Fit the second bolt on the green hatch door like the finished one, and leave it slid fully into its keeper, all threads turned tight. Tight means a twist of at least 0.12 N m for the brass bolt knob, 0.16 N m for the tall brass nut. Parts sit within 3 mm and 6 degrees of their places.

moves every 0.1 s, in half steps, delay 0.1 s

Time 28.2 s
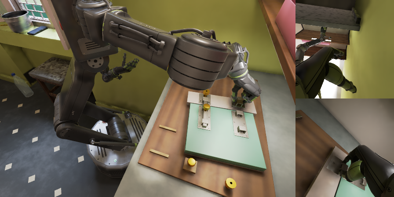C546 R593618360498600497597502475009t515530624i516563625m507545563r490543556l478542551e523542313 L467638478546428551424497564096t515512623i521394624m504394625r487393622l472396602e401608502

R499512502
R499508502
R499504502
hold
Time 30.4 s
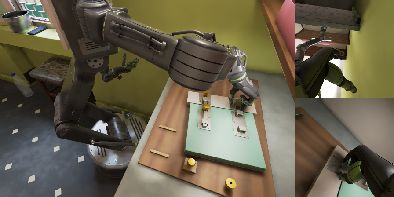C546 R593621360497600497597502475022t515521625i515573626m507543574r490541565l479539559e524543313 L467638478546428551424497564096t515512623i521394624m504394625r487393622l472396602e401608502

R499460502
R497462501
R497476501
hold
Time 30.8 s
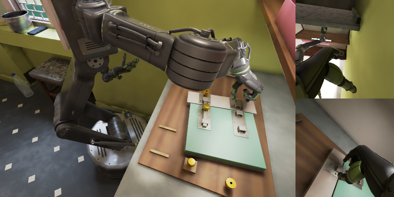C546 R593613360498600497597501475022t515521625i515573626m507543574r490540566l478539559e522541312 L466638478546428551424497564096t515512623i521394624m504394625r487393622l472396602e401608502

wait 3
Rt500499500i500501500
Rt500492501i501510501m499501511
Rt500481501i501521501m498513533
Rt500472499i506525500m499542547
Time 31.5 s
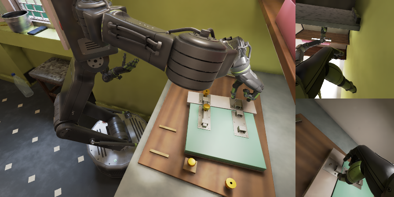C546 R593613360498600497597502475030t515516625i516579626m506543581r490540566l478539559e522541312 L467638478546428551424497564096t515512623i521394624m504394625r487393622l472396602e401608502

Rt500475497i505519498m499554537
Ri506513497m502548516
Rm502527502
hold
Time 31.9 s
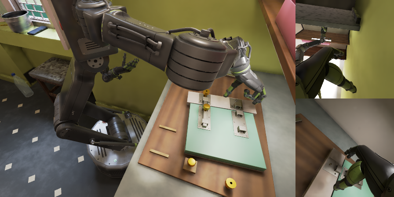C546 R593613360498600497597502475096t515489623i522604625m506600626r490540566l478539559e522541312 L467638478546428551424497564096t515512623i521394624m504394625r487393622l472396602e401608502

Ri501501500
hold
hold
Re493520496
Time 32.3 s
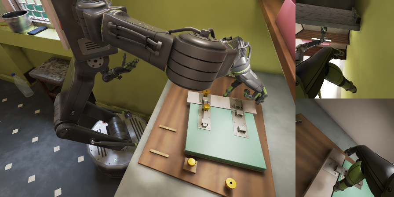C546 R593613360498600497597502475096t515488623i524606624m507607625r490540566l478539559e522541312 L467638478546428551424497564096t515512623i521394624m504394625r487393622l472396602e401608502

Re492534494
R497498501e490534493
Re494532498
R499500502e494530498
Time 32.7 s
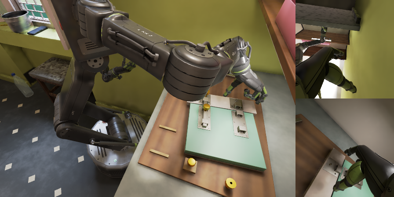C546 R592613360498600497597502475096t515488623i524606624m507607625r490540566l478539559e521546311 L466638478546428551424497564096t515512623i521394624m504394625r487393622l472396602e401608502

Re492528497
Re493532500
R498498503e493536503
R499498504e492534502
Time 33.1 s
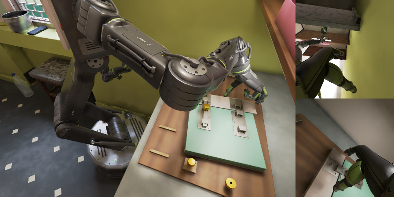C546 R593613360498600497597501474096t515488623i524606624m507607625r490540566l478539559e519553310 L466638478546428551424497564096t515512623i521394624m504394625r487393622l472396602e401608502

Re492536504
Re491540506
R498498503e489538505
Re489544509
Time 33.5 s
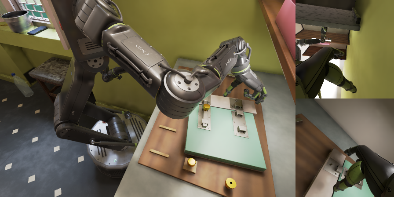C546 R593613360498600497597501474096t515488623i524606624m507607625r490540566l478539559e517561311 L467638478546428551424497564096t515512623i521394624m504394625r487393622l472396602e401608502

R499496504e488550514
R499498504500498500500e489550517
Re488550521
Re487556527
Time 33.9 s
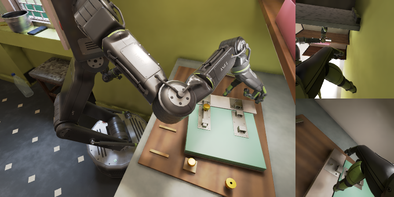C546 R593613360498600497597501475096t515488623i524606624m507607625r490540566l478539559e515571314 L467638478546428551424497564096t515512623i521394624m504394625r487393622l472396602e401608502

R498496503e488558533
R499498504500500500500e489558538
Re487558544
R499496504e487556552
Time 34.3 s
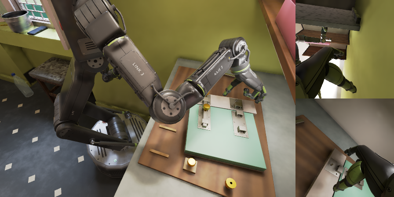C546 R593613360498600497597501474096t515488623i524606624m507607625r490540566l478539559e512584321 L467638478546428551424497564096t515512623i521394624m504394625r487393622l472396602e401608502

Re490552555
R501498503500500500500e489548560
R501498503e490546565
Re492536559
